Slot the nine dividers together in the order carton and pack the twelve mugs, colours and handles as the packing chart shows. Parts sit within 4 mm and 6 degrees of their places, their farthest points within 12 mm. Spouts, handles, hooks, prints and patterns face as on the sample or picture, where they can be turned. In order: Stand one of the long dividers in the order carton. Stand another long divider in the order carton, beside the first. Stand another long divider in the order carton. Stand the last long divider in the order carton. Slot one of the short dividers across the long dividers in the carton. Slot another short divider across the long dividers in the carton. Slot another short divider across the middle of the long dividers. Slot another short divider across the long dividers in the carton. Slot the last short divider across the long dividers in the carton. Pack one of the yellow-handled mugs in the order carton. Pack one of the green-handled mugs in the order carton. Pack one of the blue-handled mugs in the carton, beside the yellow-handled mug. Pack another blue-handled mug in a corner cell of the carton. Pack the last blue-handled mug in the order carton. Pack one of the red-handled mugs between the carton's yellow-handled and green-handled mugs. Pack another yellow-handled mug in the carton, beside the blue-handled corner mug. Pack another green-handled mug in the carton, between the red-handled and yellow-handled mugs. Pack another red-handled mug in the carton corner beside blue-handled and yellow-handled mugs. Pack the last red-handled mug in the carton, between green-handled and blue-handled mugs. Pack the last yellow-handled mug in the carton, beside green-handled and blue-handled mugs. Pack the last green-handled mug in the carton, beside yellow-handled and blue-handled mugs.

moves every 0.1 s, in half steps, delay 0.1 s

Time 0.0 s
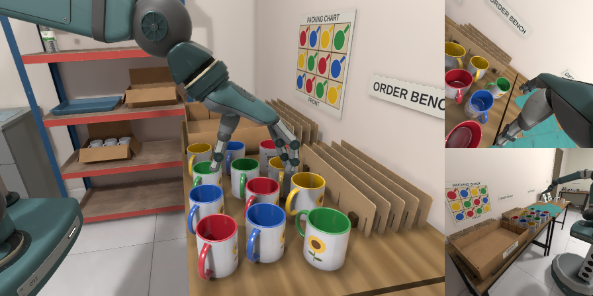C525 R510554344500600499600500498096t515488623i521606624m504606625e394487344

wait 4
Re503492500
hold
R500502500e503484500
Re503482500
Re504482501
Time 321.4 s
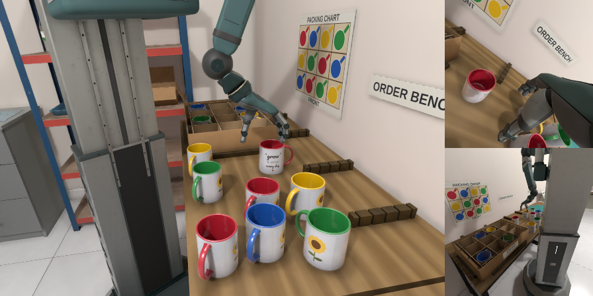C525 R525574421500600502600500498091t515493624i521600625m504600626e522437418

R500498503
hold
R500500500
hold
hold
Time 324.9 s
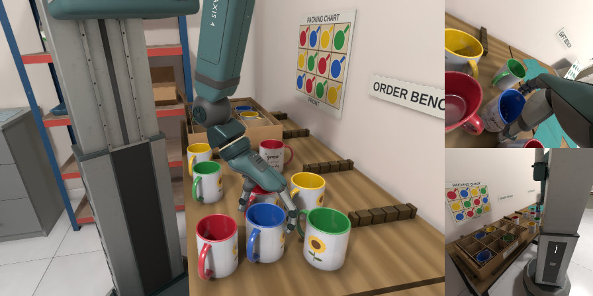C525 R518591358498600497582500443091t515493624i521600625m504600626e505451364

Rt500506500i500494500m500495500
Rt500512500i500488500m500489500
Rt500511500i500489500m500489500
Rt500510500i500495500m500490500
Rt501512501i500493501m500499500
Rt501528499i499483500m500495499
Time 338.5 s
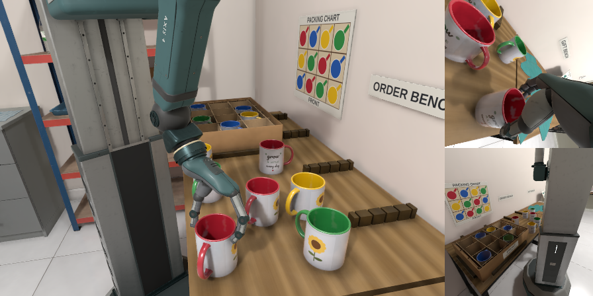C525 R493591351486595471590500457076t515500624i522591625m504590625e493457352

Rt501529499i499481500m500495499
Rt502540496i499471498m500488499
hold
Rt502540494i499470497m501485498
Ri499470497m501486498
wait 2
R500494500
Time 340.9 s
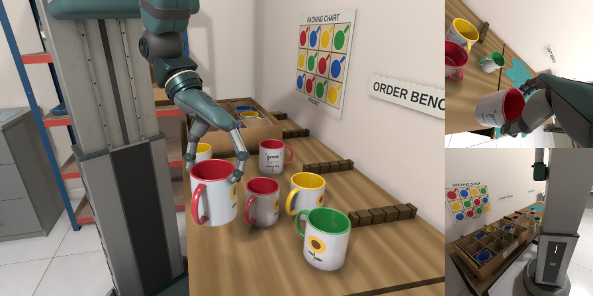C525 R494560351486595471590500457072t515503625i522591625m504590625e492425354

B482500525
B472499540
B464498552
B457497561
R498498503 B451497566
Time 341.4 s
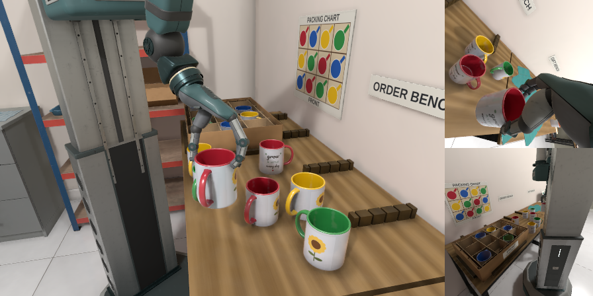C525 R494560370490595469595500469072t515503625i522591625m504590625e492425377

R499498502 B447496572
B445496575
B445496575
B446496572
B449496570
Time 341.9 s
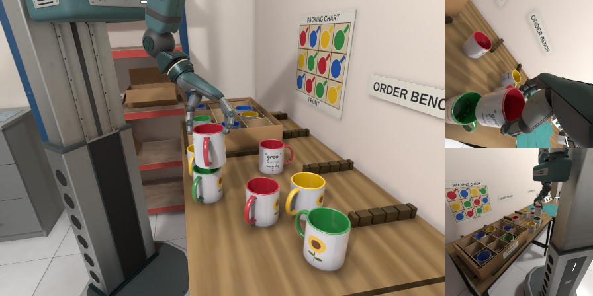C525 R488560407498595468600500493072t515503625i522591625m504590625e485425410

B454497562
B460497553
B467498543
B476498531
B485499518
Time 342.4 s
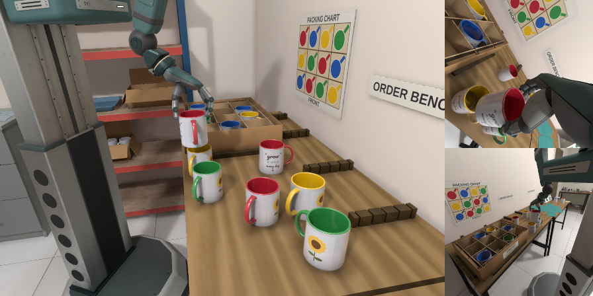C525 R474560439505595468599500516072t515503625i522591625m504590625e471425440

R502500497
hold
hold
hold
hold
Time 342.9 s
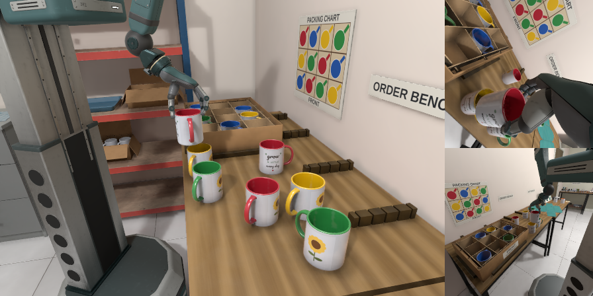C525 R472560442506595468598500519072t515503625i522591625m504590625e468425444

R502498504500498500500 B500500500
R510498510500496500500
R525498523500492500500
R537498540500486500500
R544498555500482500500
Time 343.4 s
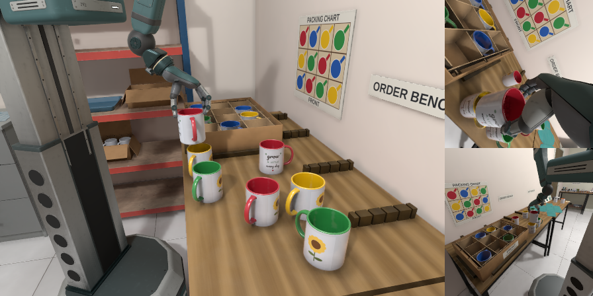C525 R474560445507595469597500523072t515503625i522591625m504590625e469424447

R550498564500480500500
R550500570500478500500
R547500575501478498500
R540498580501478498500
R538498583500478500500
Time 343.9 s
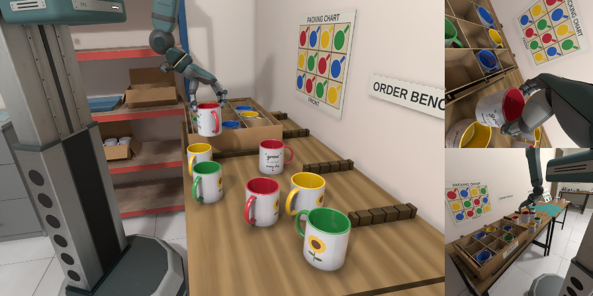C525 R487560462513595470591500541072t515503625i522591625m504590625e469422462

R536498586502478501500
R531498590503478500500
R525498593501478498500
R523498597501478498500
R519498599502478501500
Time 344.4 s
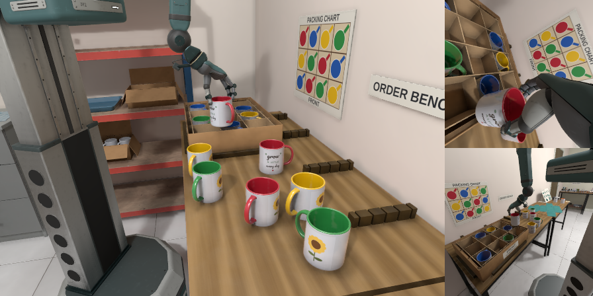C525 R497560485519595474581500559072t515503625i522591625m504590625e467421479

R513500600502480501500
R508498603501478498500
R503498604501478498500
R497498598502480501500
R497498585502484501500t503540494i498470497
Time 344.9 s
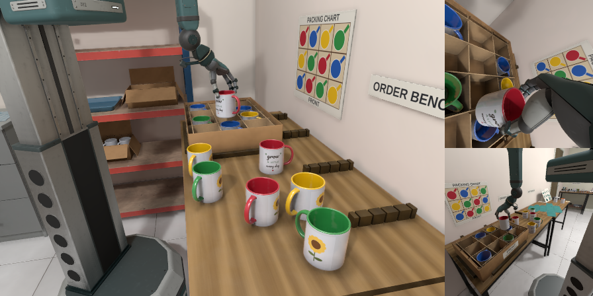C525 R500561515524595479566500575072t515503625i522591625m504590625e461422498

R496498556501490498500
R495498531501494498500
R498498513
hold
hold
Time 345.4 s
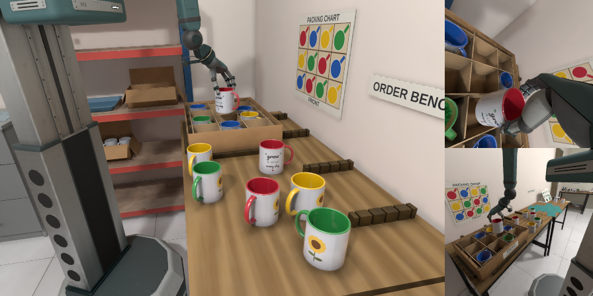C525 R500561526526595481560500580072t516503625i521591625m504590625e458423502

hold
R498510499
R500524500499500502500
R500528500
R500530500t501540494
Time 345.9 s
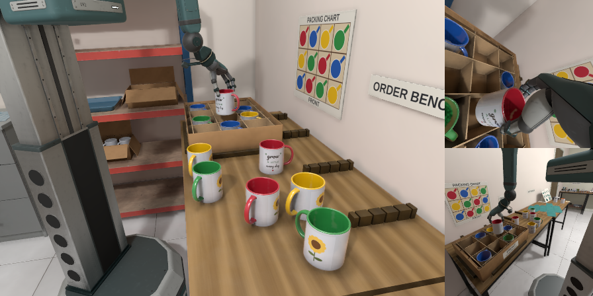C525 R500565526525595481560500580072t516503625i521591625m504589625e459427503

R498546499
R498562499
R500570500
R500568500
R498556499
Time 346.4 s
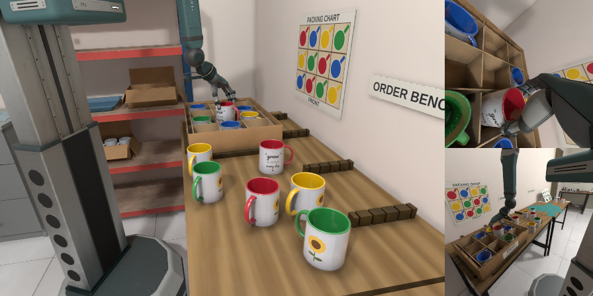C525 R500578526525595481560501580072t516503625i521591625m504589625e461440504

R498542499
R498528499
R497518500t500540494m502487499
hold
hold
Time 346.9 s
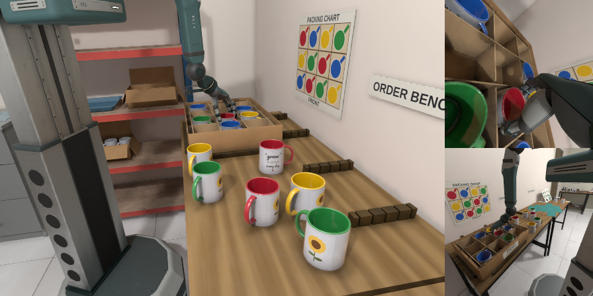C525 R500590526525595481560500580072t516503625i521591625m504590625e462451504

R500498500
hold
Rt501531497i498477499m500489499
R498500499t500510500i499492500m500496500
Rt500499500i500501500m500501500
Rt500497500i500503500m501503500
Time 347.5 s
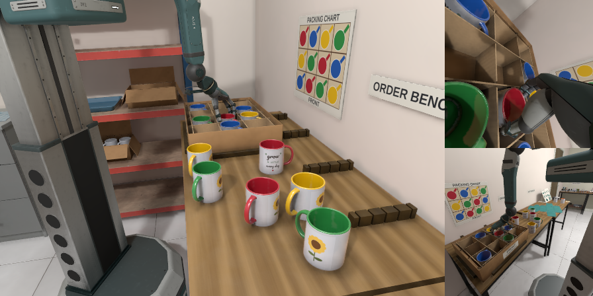C525 R500590526525595481560500580074t515502624i522592625m504590626e462452504

Rt500496500i500505500m501506500
Rt500496500i500506500m500507500
Ri500503500m499505500
Rm499502500
hold
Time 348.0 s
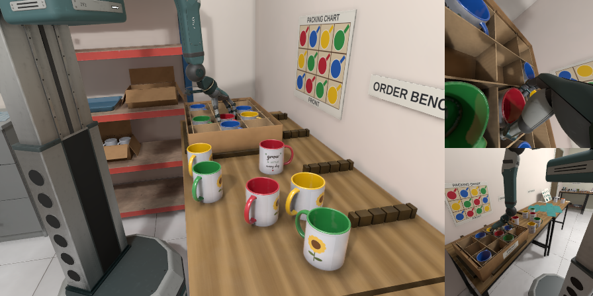C525 R500590526525595481560500580086t514496624i521597625m504597626e462452504

Ri499499500
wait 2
R500480500
R501460498t501497500i500503500m500503500
R502442494500502500500
R501436486502506501500
R502456464505514504500
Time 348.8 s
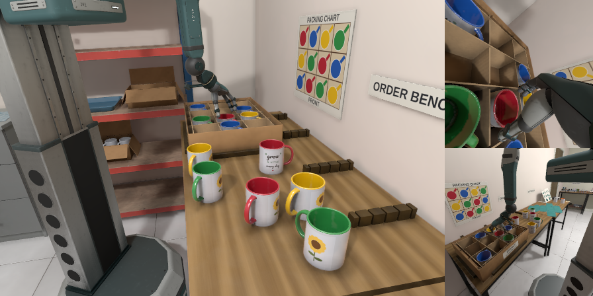C525 R500580525525595481561500579091t515493624i521600625m504600626e462440503

R505484439506522505500
R506500422508528506500
R503502415510532507500
R498502412511534506500
R494502411511536506500
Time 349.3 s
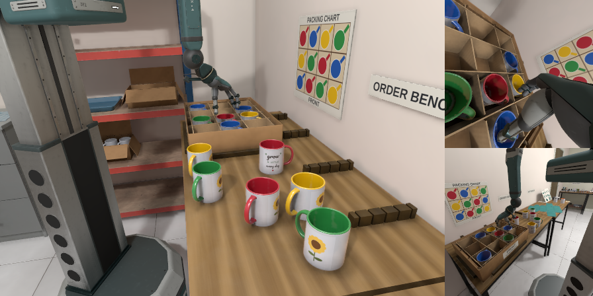C525 R500577510516597483576499565092t515493624i521600625m504600626e466437494

R491502411511536506500
R490502413509534504500
R486504415510534503500
R480504416510536503500
R478502419510534503500
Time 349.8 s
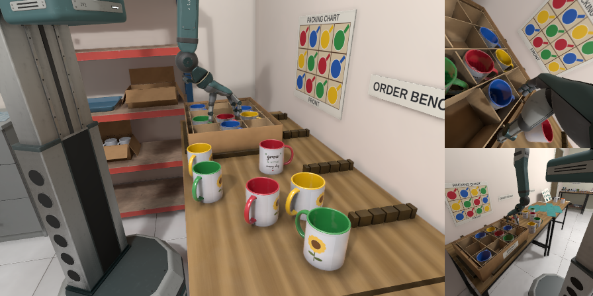C525 R498578487507599490593497536092t515493624i521600625m504600626e471438479

R477502421510534503500
R473502423510536503500
R469502425512536501500
R466502428512534501500
R462502430512534501500
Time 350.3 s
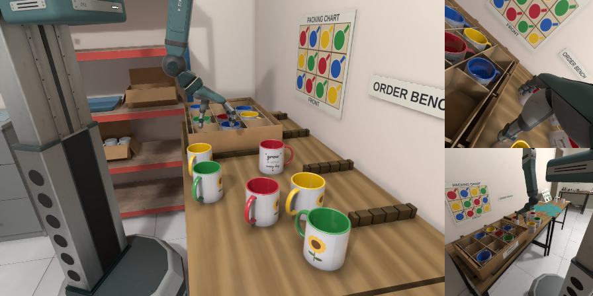C525 R490578467503600499600497502092t515493624i521600625m504600626e473439463

R461502431510536500500
R460504436510534500500
R460504443510532500500
R464502451508528499500
R475502467506520499500
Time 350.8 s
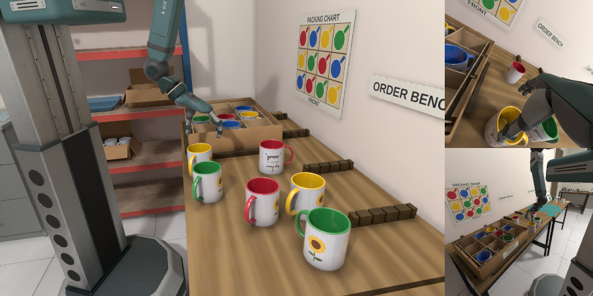C525 R480579450504600509595499470092t515493624i521600625m504600626e472442446

R486502482503510500500
R493500492502504501500
hold
hold
hold
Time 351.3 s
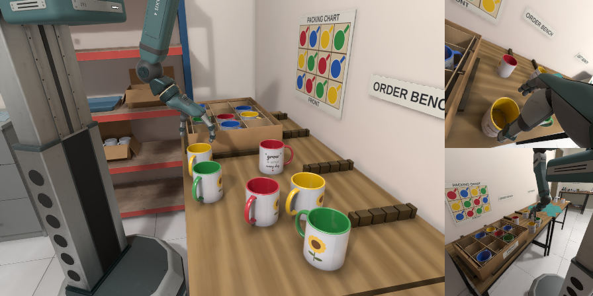C525 R477579445505599512592500460092t515493624i521600625m504600626e471443441

R501520498
R502538497
R502542497
R501540498
R500532500
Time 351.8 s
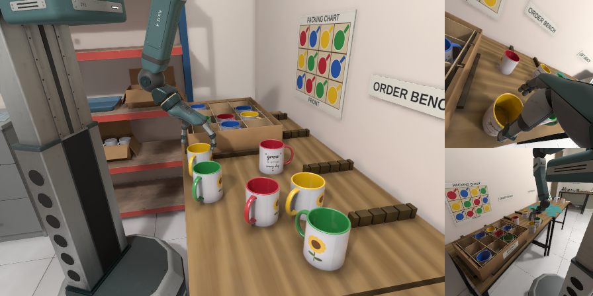C525 R477587445505599512592500460092t515493624i521600625m504600626e471449441

R500522500
R498510499
hold
R500500500
Rt500506500i500494500m500495500
Rt500512500i500488500m500489500
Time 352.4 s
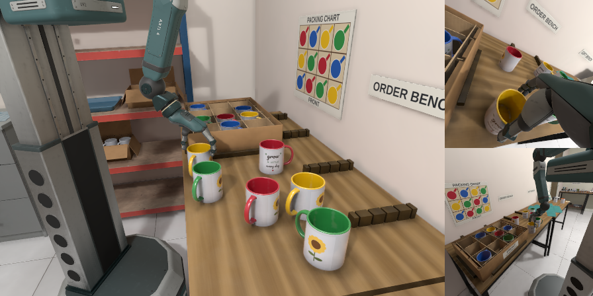C525 R477591445505599512592500460092t515493624i521600625m504600626e471454441

Rt500512500i500489500m500489500
Rt500510500i500495500m500489500
Rt500513501i500493501m500499500
Rt501528499i500483500m500496499
R500498500500500500500t502541496i499474499m500491499
Ri499473499m500489499
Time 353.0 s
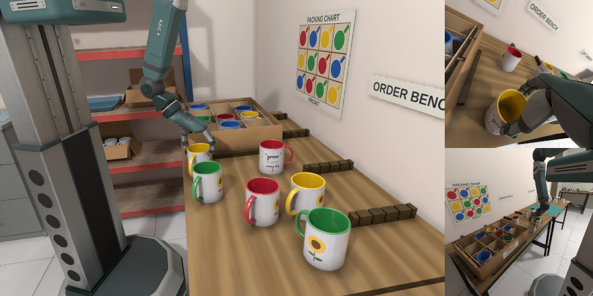C525 R477591445505599512592500460073t515503625i521592625m504591625e471454441

Rt503541493i499470497m500486498
R498500499t503540493m501486498
hold
R500498500
R500492500
R500482500
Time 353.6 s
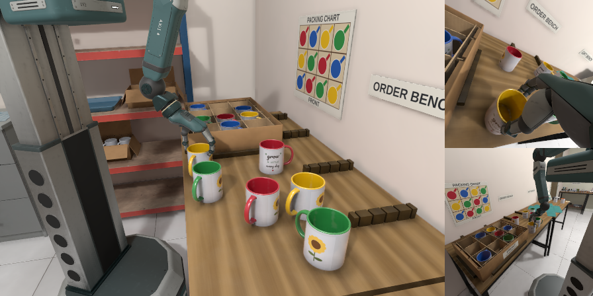C525 R477591445505599512592500460073t515503625i521592625m504590625e471454441

R500458500
R500436500
R500416500
R500408500
R500412500
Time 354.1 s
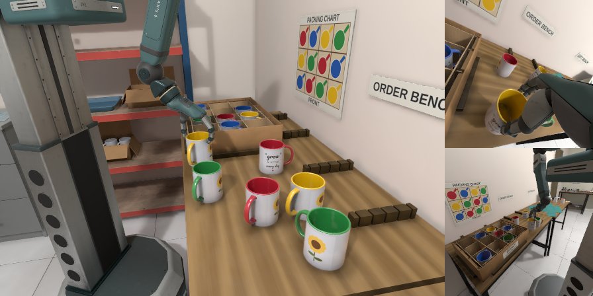C525 R477575445505599511592500460073t515503625i521592625m504590625e470436441

R500422500
R504446508500496500500
R509470522500492500500
R517486547500484500500
R525492573500476500500
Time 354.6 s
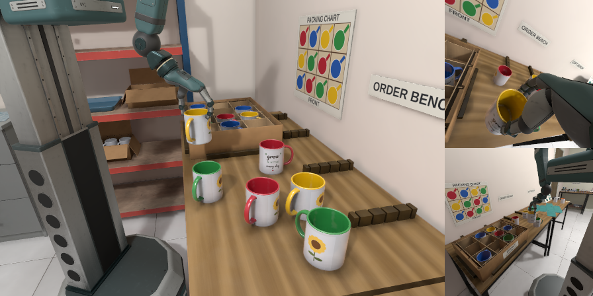C525 R478561447505599511593500463073t515503625i521591625m504590625e468423444

R525496591500472500500
R522496598500470500500
R517496595500472500500
R510496584502476501500
R504496558501484498500
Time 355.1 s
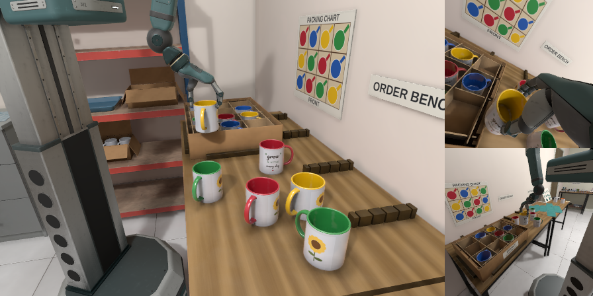C525 R483560470501599512599500488073t515503625i521591625m504590625e469421464

R502496531501492498500
R500496513
hold
R499498502
hold
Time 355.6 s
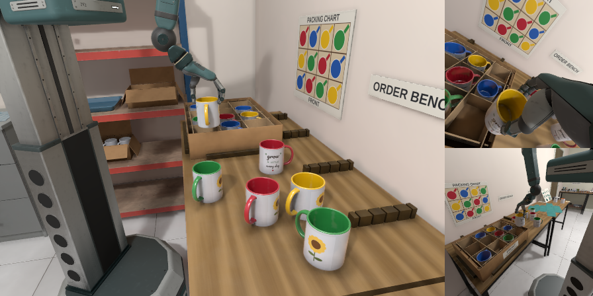C525 R484559478501599512600500495072t515503625i521591625m504590625e468420471

hold
hold
B501500502
B505500509
B510500519
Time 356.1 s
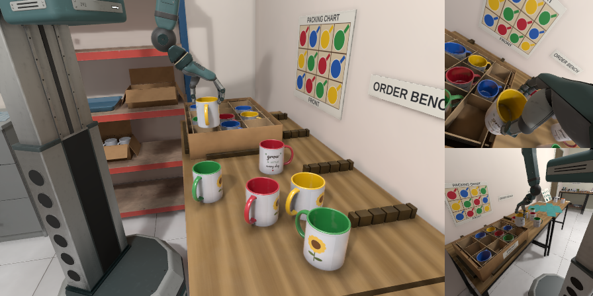C525 R484559478501599513600500495072t515503625i521591625m504590625e468420471

B515500530
R502500501 B520501540
Rt504541494 B525501549
B529501555
R502498501 B533502562
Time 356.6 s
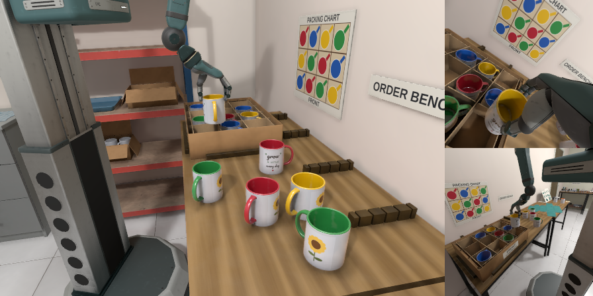C525 R490559490499599513600500508073t516503625i521591625m504590625e476421481

R500498500500498500500 B536502569
R499498502 B538503573
B539503576
B541503578
B542503578
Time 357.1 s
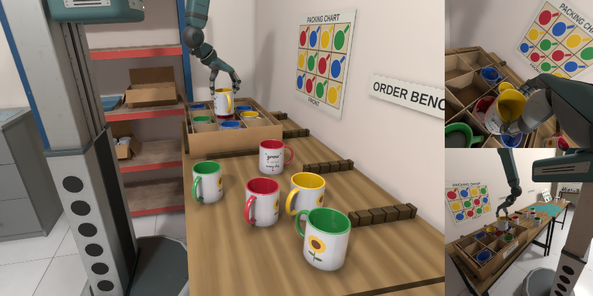C525 R499559517496599512594500534072t517503625i521591625m504589625e488421504

B541503579
B540503577
R497496500500500500500 B539503574
B537503569
Rt501541494m501488499 B533503563
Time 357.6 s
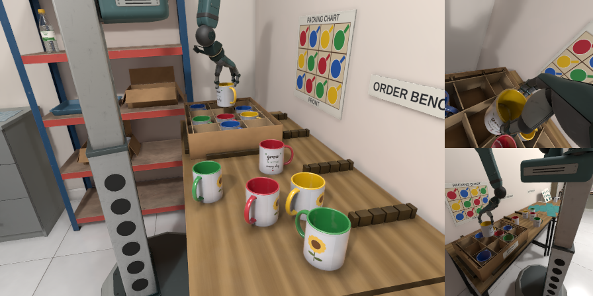C525 R501559549493599510580500560072t517503625i521591625m504589625e493420533

R500498500 B530502556
B526502548
B522502541
R501498498 B517501532
B512501522
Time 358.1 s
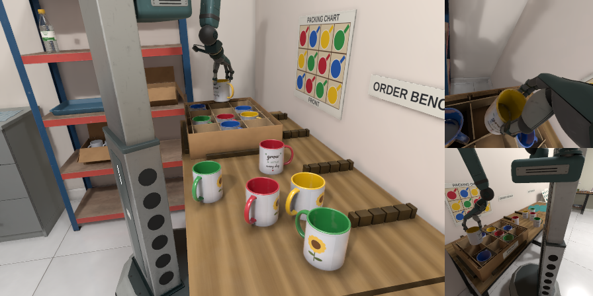C525 R496559572491599508564500577072t516503625i521591625m504590625e492420556

B507501513
R500496497
hold
hold
hold
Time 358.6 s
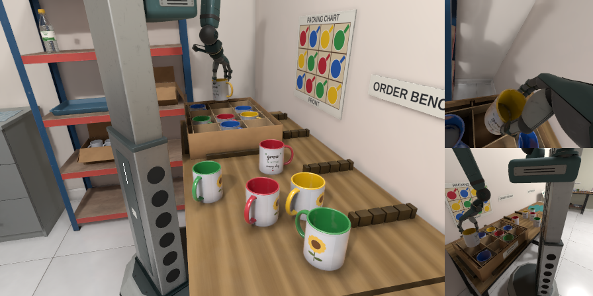C525 R495559575491599508562500578072t516503625i521591625m504590625e492420558

hold
hold
hold
R488504506500498500500 B500500500
R478508513500496503500
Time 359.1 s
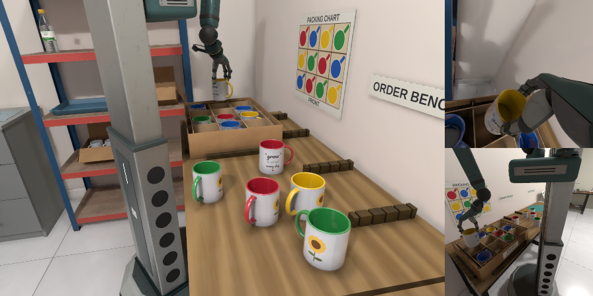C525 R495559575490599508562500579072t516503625i521591625m504590625e492420558

R482506511
R492500504500498500500
hold
hold
R500512500
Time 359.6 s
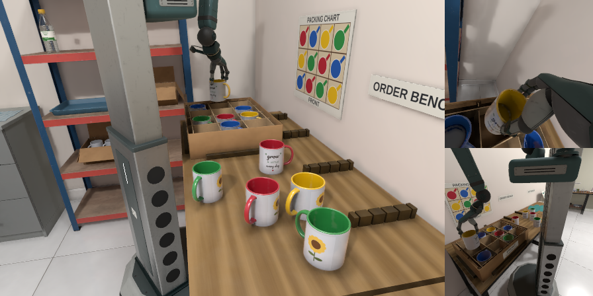C525 R492561577489599507560500580072t516503625i521591625m504590625e489422560

R500526500
R501528498
R501530498
R501546498
R500562500
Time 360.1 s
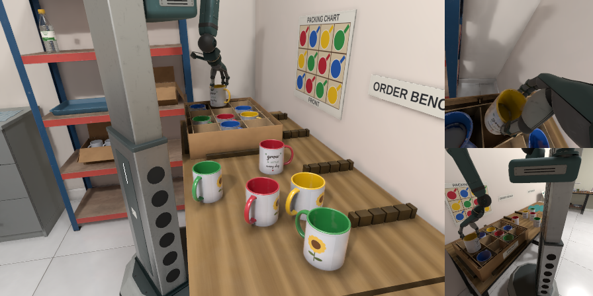C525 R492570577489599507560500580072t516503625i521591625m504590625e491432562

R500570500
R500568500
R501556498
R501542498
R501528498
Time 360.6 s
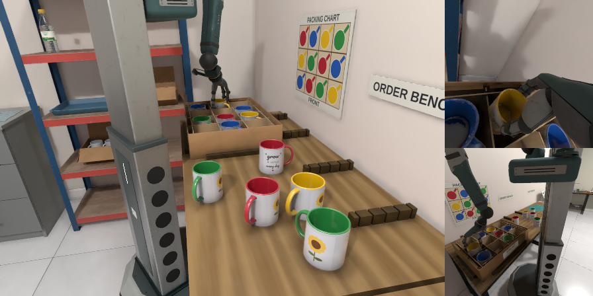C525 R492587577489599507560500580072t516503625i521591625m504590625e491449564

R498516499
R500506500
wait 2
R500500500t501531497i498478499m501491499
Rt500511500i499493500m500497500
Rt500499500i500501500m500501500
Rt500497500i501503500m500503500
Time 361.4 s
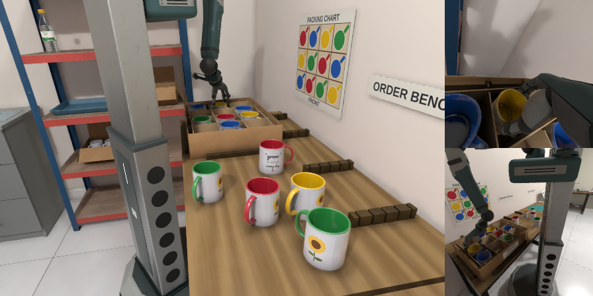C525 R492590577489599507560500580074t516502624i521592625m504590625e491452564

Rt500496500i500505500m500505500
Rt500495500i500506500m500507500
Ri500503500m500505500
Rt499499500
Ri500499500
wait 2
R500490500
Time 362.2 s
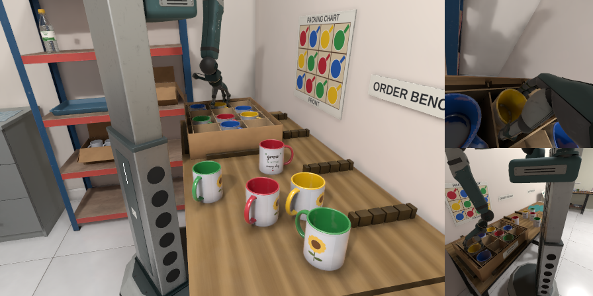C525 R492590577489599507560500580086t515496624i521597625m504597625e491452564

R500476500t500497500i500503500m500503500
R500450497
R501432498
R500438500
R500456500
